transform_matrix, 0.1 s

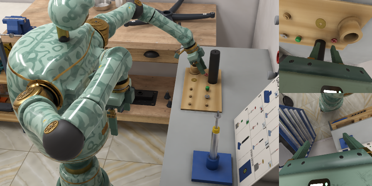R 282 -161 360, 0 0 -100, 0 100 0, 110. L 439 632 63, 50 0 -87, 0 100 0, 36. Base. Camera 610 -969 1099, -25 76 -60, 96 28 -4
right matrix: -1.000 0.000 0.000 0.282 0.000 1.000 0.000 -0.161 0.000 0.000 -1.000 0.360; gripper: 0.110
left matrix: -0.868 0.002 0.497 0.439 0.004 1.000 0.002 0.632 -0.497 0.004 -0.868 0.063; gripper: 0.036
base: 0.000 0.000 0.000

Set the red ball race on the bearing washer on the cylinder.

right matrix: -1.000 0.000 0.000 0.282 0.000 1.000 0.000 -0.162 0.000 0.000 -1.000 0.360
left matrix: -0.869 -0.009 0.495 0.451 -0.005 1.000 0.010 0.656 -0.495 0.006 -0.869 0.052
